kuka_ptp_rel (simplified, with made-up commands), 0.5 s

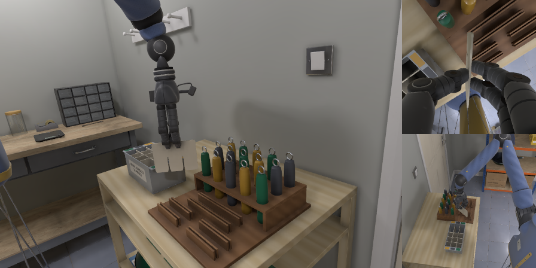R joints -16 124 7 128 -65 18 -83, 511 -527 210, -6 -6 -100, -74 -67 8, 0, tips 0 -9 176, 15 10 178, -15 10 177. Torso joints 709. Base. Camera 67 -1084 432, 68 67 -28, 68 -73 -10

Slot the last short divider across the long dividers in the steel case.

PTP_REL {A1 -7.78, A2 7.05, A3 8.54, A4 2.19, A5 4.98, A6 0.19, A7 -9.40}
